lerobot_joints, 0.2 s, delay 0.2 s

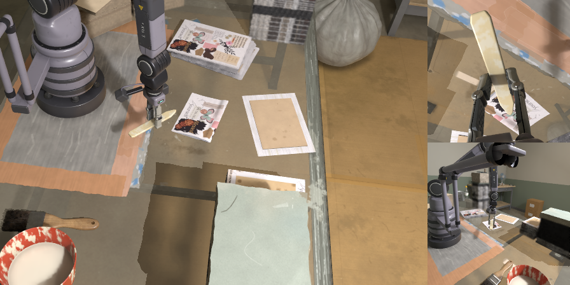R joints 30 43 133 1 5 -76, 274 -157 105, -1 1 -100, -71 70 1, 21. Camera 429 -1040 1094, 1 64 -77, 99 9 8
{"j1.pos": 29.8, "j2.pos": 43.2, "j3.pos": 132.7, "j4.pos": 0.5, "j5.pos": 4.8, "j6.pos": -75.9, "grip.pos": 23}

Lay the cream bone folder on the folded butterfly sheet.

{"j1.pos": 18.7, "j2.pos": 44.9, "j3.pos": 129.0, "j4.pos": -1.0, "j5.pos": 6.4, "j6.pos": -79.9, "grip.pos": 9}
